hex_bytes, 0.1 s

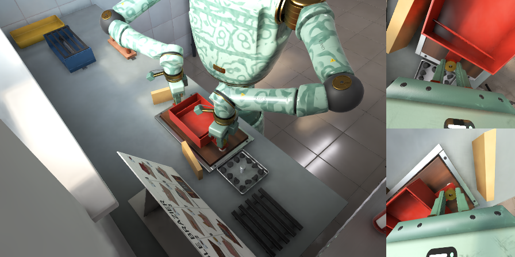R -103 762 751, 0 100 0, -28 0 96, 25. L 62 761 547, 0 100 0, 56 0 83, 25. Base. Camera 828, -4 78 62, 100 5 0

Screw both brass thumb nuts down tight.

800800800800800800A39800800800800800800A35800800800
